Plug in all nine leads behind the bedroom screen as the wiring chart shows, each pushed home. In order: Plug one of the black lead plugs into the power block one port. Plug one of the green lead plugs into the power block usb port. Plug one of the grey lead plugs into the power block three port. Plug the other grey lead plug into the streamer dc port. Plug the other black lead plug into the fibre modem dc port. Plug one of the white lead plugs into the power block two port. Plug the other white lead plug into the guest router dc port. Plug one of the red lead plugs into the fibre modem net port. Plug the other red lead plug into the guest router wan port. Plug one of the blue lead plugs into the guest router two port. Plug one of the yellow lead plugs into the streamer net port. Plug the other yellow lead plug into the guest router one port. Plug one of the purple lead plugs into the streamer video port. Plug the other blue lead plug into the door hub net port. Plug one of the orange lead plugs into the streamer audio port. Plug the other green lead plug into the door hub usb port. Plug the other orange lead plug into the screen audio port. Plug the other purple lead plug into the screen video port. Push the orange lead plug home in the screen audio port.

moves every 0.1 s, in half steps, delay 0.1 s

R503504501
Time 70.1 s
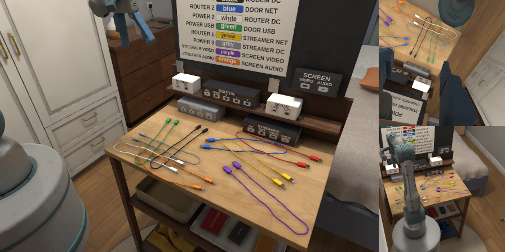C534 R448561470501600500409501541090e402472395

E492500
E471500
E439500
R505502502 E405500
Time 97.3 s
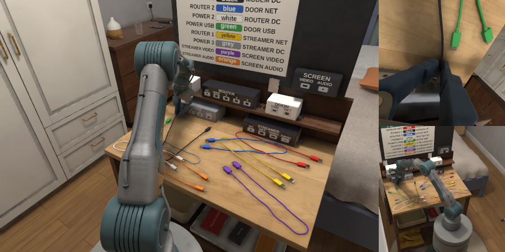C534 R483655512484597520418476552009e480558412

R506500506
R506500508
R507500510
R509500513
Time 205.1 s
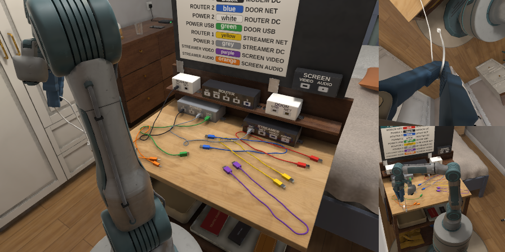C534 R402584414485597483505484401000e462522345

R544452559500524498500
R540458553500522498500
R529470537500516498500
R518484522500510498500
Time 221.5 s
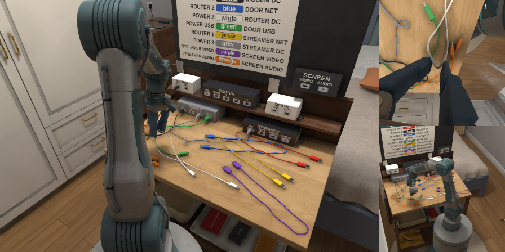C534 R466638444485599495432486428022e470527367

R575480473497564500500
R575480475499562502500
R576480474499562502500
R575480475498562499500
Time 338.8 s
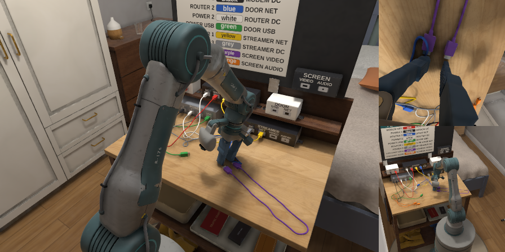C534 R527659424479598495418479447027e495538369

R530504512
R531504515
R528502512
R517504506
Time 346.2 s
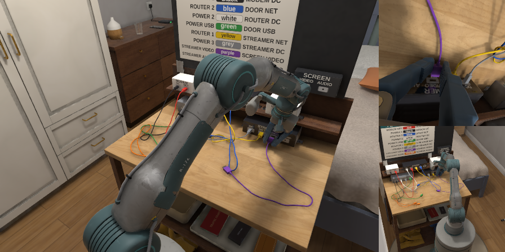C534 R575655449484597520419476554018e520558377

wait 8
R498502501
R501502504
R502502506
R503500508
R503500508
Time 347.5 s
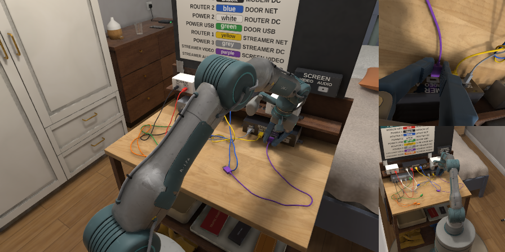C534 R575655450484597519419476554018e520559378

R505500507
R504502509
R505502511
R506502513
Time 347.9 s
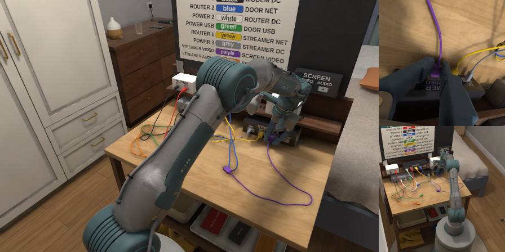C534 R576655451484597519419476554018e521561379

R506502513
hold
hold
R498502501
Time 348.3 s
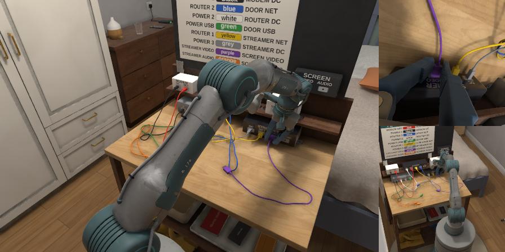C534 R577655452483597519419476554018e522562380

R496502498
hold
hold
hold
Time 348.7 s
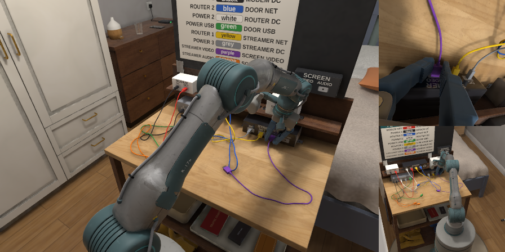C534 R577655452484597520419476554018e521561379

R496502498500500500510
R496502498500500500508
hold
hold
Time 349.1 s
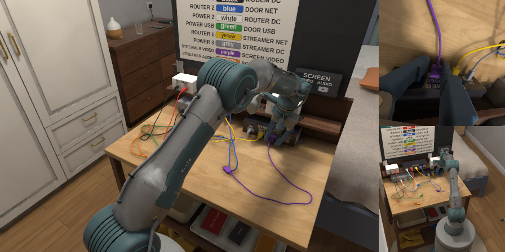C534 R577655452484597520419476553028e521561379

R498488494
R499466488499500498500
R497438482
R490416478499498498500
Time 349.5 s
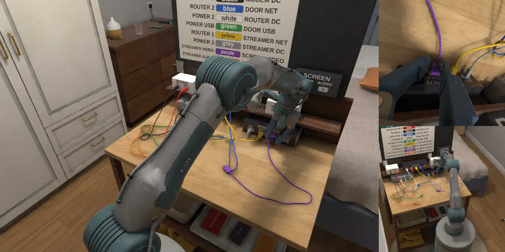C534 R577651451484597519419476554026e521559378

R482406471498498497500
R475406464
R465418452498500497500
R454432439
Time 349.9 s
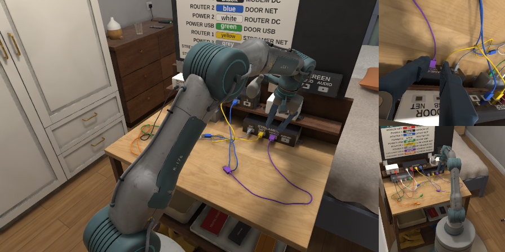C534 R573632444486597518418478553026e514550372

R447448432497500499500
R448464431497498499500
R454480440497498499500
R464488454497500499500
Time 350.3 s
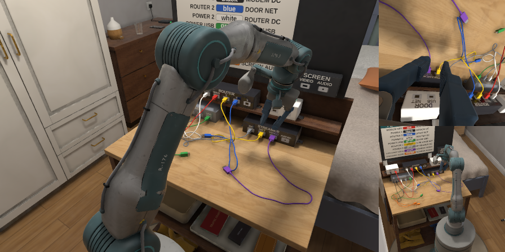C534 R563622431488598517418480553026e503538361

R477494472497500499500
hold
hold
hold
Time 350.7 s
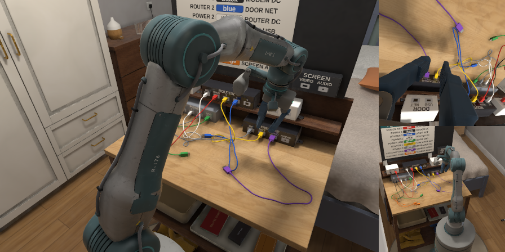C534 R560621426488598516418481553026e498533356

hold
R485502510500488500500
R471504524500474500500
R455508541501458502500
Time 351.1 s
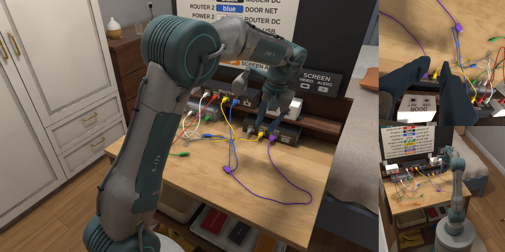C534 R558621428487598515415481549026e498534356

R445510549501446502500
R438510552501440502500
R436510555501438502500
R436510556500438502500
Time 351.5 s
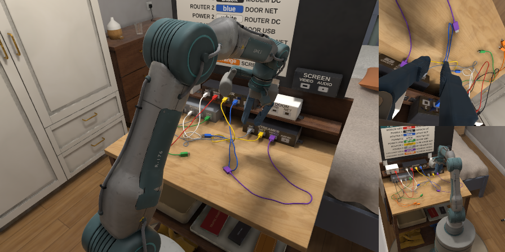C534 R547623438481598509403480513026e498536363

R439512556502438502500
R441514553502440502500
R443518549499440504500
R445526546499438504500
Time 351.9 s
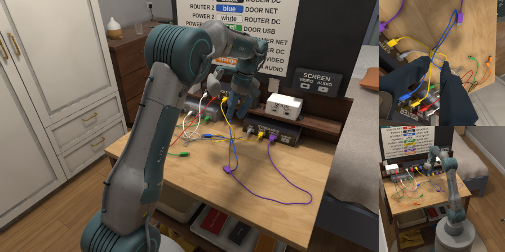C534 R535625449478598500407479470026e496540372

R451536542501438503500
R458548535501440503500
R463556531499440502500
R469566529499440502500
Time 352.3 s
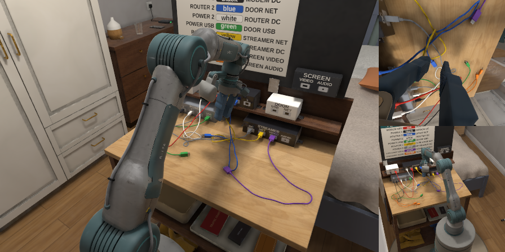C534 R526633458478597489429477433026e495547383

R473570524500440500500
R478564517500448500500
R481554514500458500500
R487536509500472500500
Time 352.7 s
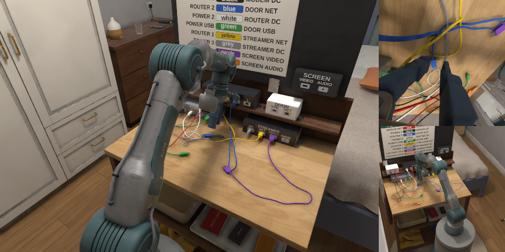C534 R521646463484597480461476411026e494555393

R492522506500484500500
R496510501500492500500
R497508499500496500500
R499506498500498500500
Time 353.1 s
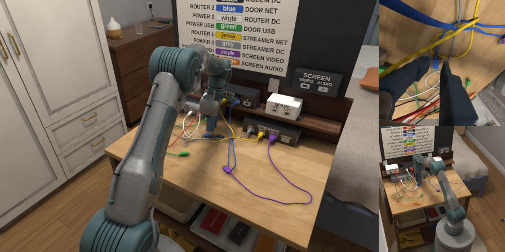C534 R519650465486597479472475407026e493558396

R499504498500498500500
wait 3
R499500498
hold
hold
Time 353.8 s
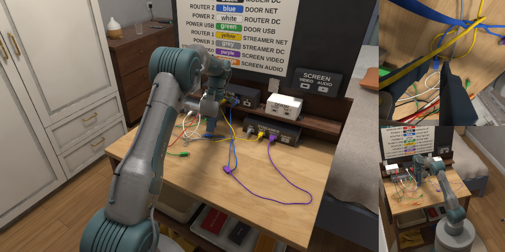C534 R519651465486597478473475407026e493558396

hold
hold
hold
R501502497
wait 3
R482506495
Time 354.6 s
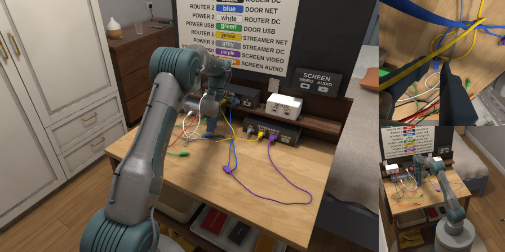C534 R520651465486597478473475407026e493558396

R468512493502502499500
R471526494
R487536498
R497540499
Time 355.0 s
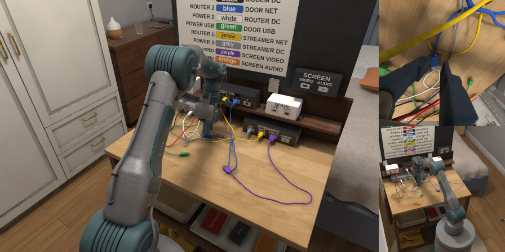C534 R515654464487597479472476407026e491556396

R501532497
R510518492
R518506492
R522506489
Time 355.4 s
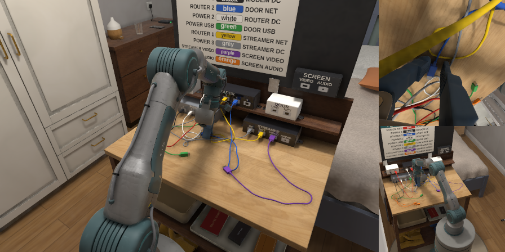C534 R515659464487597480472477407026e491558397

R518506490
R512506492
R510506493
hold
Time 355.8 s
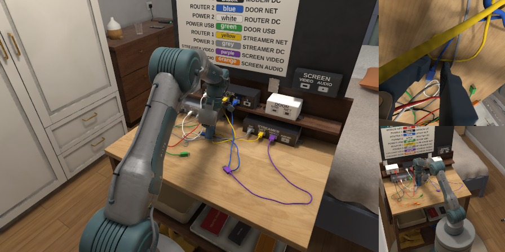C534 R518659463487597480473477406026e493558397

hold
hold
hold
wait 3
R494508502496512501500
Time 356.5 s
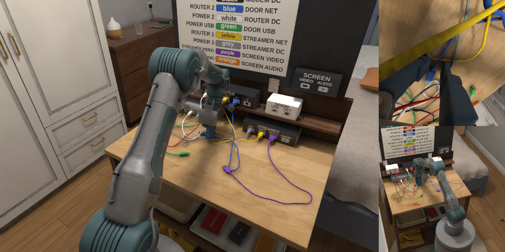C534 R518659463487597480473477406026e493558397

R485508507495520504500
R480510509495520504500
R478510511495516504496
R482514508496510506500
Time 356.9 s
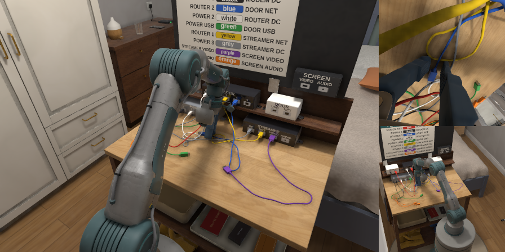C534 R517659465486597480462476410026e493559397

R485516505496504506491
hold
R494512496
hold
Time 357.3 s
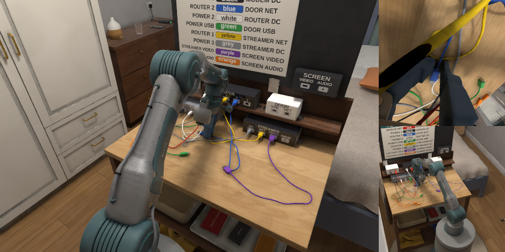C534 R516660466485597479460475412017e492561399

hold
hold
R492512497500500504497
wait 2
R492512497499500503492
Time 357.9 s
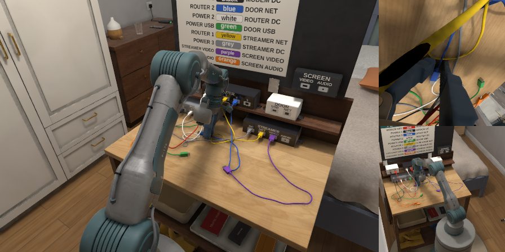C534 R516660466484597479460475412015e492561399

hold
hold
hold
R492504497
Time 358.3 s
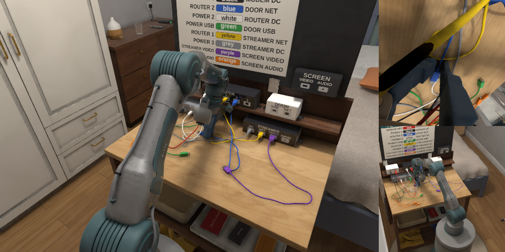C534 R516660466484596479460474412014e492561399

R492492497
R495480498
R499470498
R501478497
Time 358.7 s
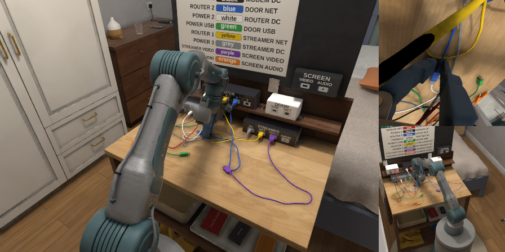C534 R515658466483596479460473412014e492560399

hold
hold
R499500498
R500500496
R511498481500494500500
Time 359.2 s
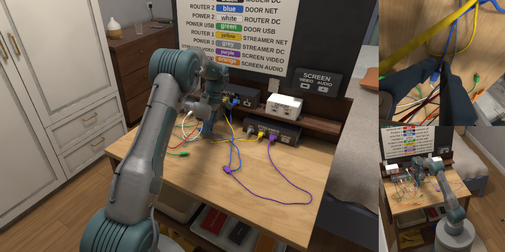C534 R515655466483596479460474412014e492559398

R522498463500484500500
R526496446503472501500
R523498434503462501500
R514498430502454499500
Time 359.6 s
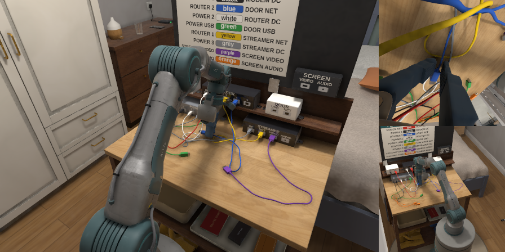C534 R518655460485596478470474408014e493556394

R506498430501448498500
R501498435502448498500
R499498440500452500500
R499508452500462500500
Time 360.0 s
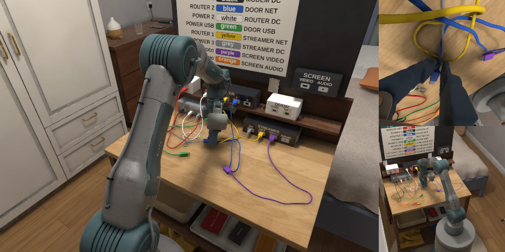C534 R520654446494597476504476403014e490547386

R499518466500472500500
R499528482500484500500
R500528492500492500510
R499518496
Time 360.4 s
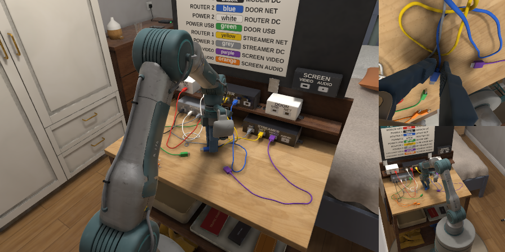C534 R520657438499597475525476406014e488544382

R499508498
hold
hold
hold
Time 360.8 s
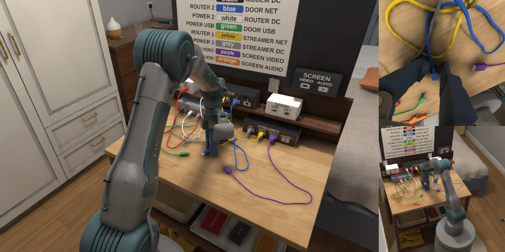C534 R520659438499597475526476406023e488544383

R499502498
R493502496
R487500495
R484500492
R485500492
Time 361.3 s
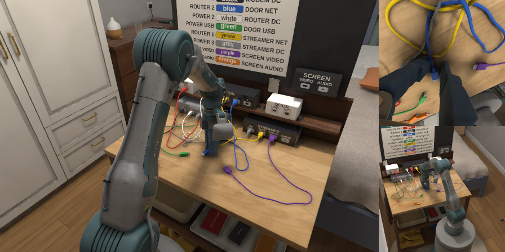C534 R519659438499597475526476406024e488544383

hold
R497500497
hold
hold
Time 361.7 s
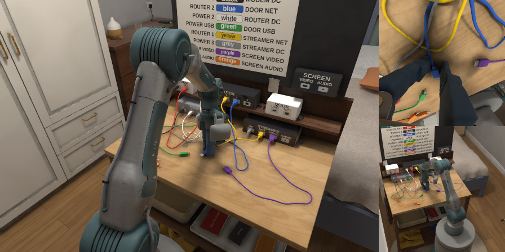C534 R517659437499597475526476406024e487543382

hold
hold
R500502500500488500500
R500502500500472500500
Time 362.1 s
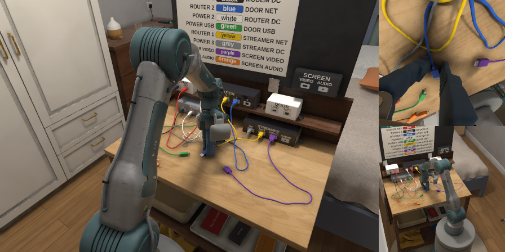C534 R517659437499597475526476407024e487543382

R498502501501458498500
R497502501503450499500
R499502502503450499500
R499504502501458498500
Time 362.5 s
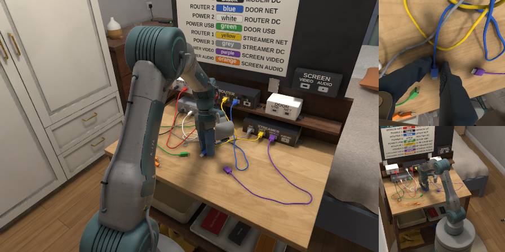C534 R517659438507597476553476419024e485542382

R499504502501470498500
R498502499501482498500
R500502497500492500500
R499504499500496500500
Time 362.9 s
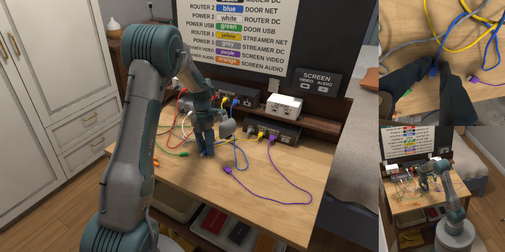C534 R517659438513597479568476430024e483541381

hold
hold
R500502497500500500500
hold
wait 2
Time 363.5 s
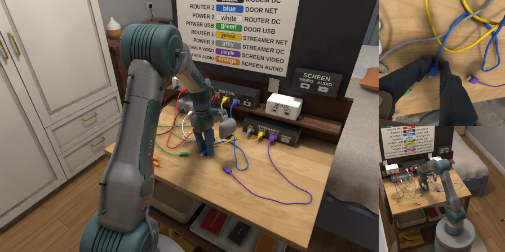C534 R517659438513597479569476431024e483541381

hold
R497504500501500499503
R496506501501502499497
R496508501
R494512503499500499492
hold
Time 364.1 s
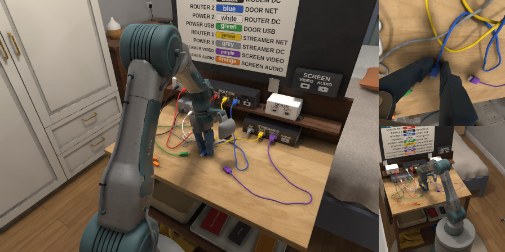C534 R517660439513597480568476430020e482541381

R497510500500500500500
hold
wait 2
R497510500501500501495
hold
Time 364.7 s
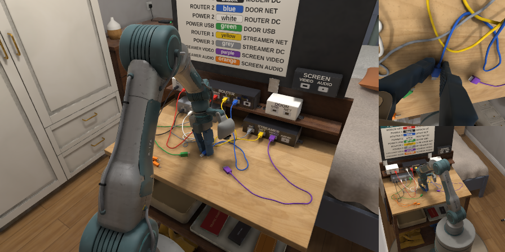C534 R517660439514597480567475430017e482541381

hold
hold
R497510500499498501490
hold
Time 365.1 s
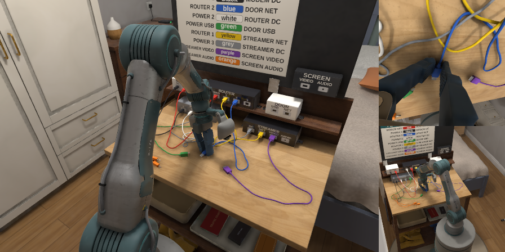C534 R517660439514597480567476430016e482541381

R497508500
R497500500
R497490500
R499478499
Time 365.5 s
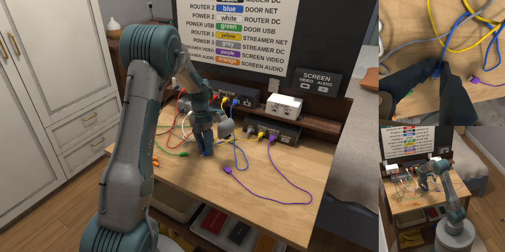C534 R517660439514597479568475431015e482541381

R500470497
R500478497
hold
hold
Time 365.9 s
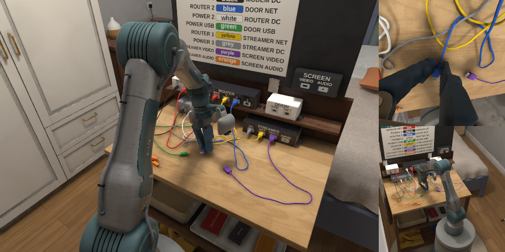C534 R516655439514597480568476431015e481539379

hold
R487486490500508500500
R473470479500518500500
R459452468500526500500
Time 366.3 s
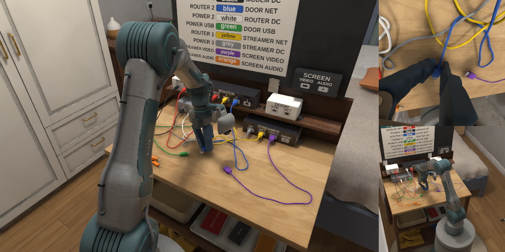C534 R516654438513597479567476430015e481539378

R454444464500534500500
R459438461500544500500
R469438460499552502500
R488442464499556502500
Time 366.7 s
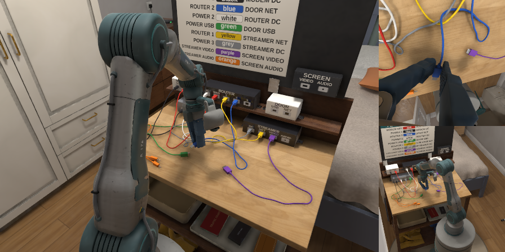C534 R507643432509597478548476416015e476533369

R504448471497558501500
R516456476497558501500
R522460480498558502500
R526462478500558500500
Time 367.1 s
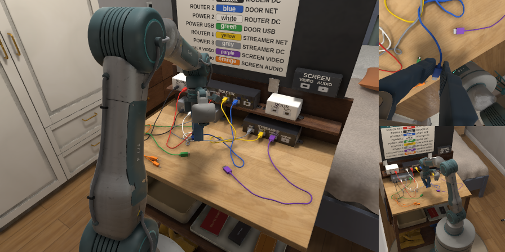C534 R507631426499597476511476403015e476530361

R526462480500558500500
R522464481500554500500
R521470485498546500500
R515478489498536501500
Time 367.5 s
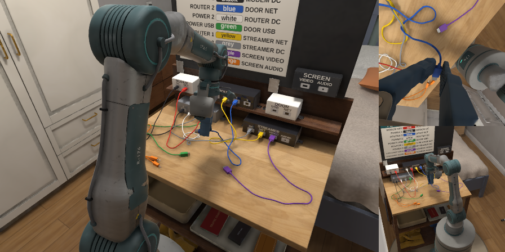C534 R512623422489597479471476407015e479528357

R510486492500524500500
R504492494500512500500
hold
hold
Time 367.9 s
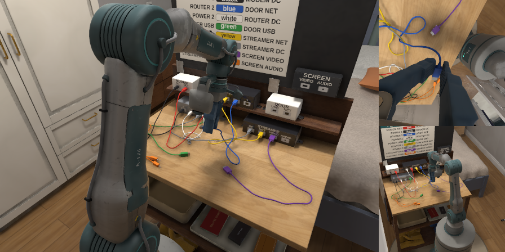C534 R515620420484597481454476414015e480528355

hold
hold
R516502505502512499500
R534504511503528501500
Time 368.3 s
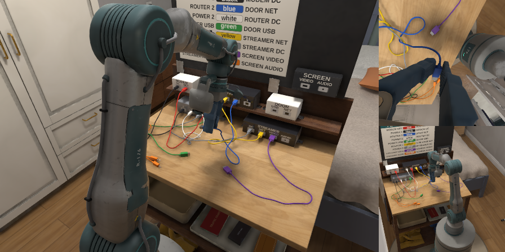C534 R515620420484597481454476415015e480528355

R556508520502544503500
R570510525503552505500
R580508528505558503500
R582508528507562501500
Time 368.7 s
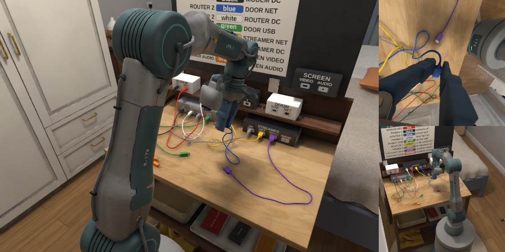C534 R527621425477597489430475433015e487531359

R581508530507562501500
R582510531507562500500
R583510531507562499500
R583508530507562498500
